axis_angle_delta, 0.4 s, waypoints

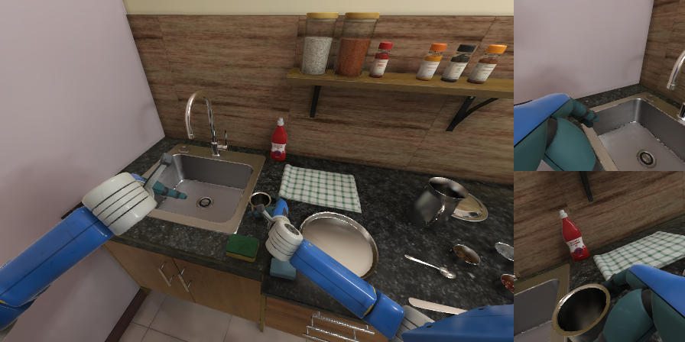R 599 -102 887, 68 51 -52, 57 -82 -7, 87, tips 16 -6 124, 22 97 125, 5 96 125. L 543 172 1061, 56 -35 -75, -53 -85 0, 96, tips 15 12 123, 21 -104 125, 4 -106 125. Base. Head -9 38. Camera 138 -12 1420, 77 -12 -62, -15 -99 0

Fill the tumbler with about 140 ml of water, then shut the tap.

right position: -2.2 -1.7 0.8; gripper: 9.6; thumb: 0.0 -0.8 -0.1; index: 0.0 0.9 -0.2; middle: -0.1 1.0 0.0
left position: 0.0 0.0 0.0; rotation: 0.97 -0.24 -0.01 0.1; thumb: 0.0 0.0 0.0; index: 0.0 -0.2 -0.1; middle: 0.0 0.0 0.0
base: 0.0 0.0 0.0
head: -0.1 0.0
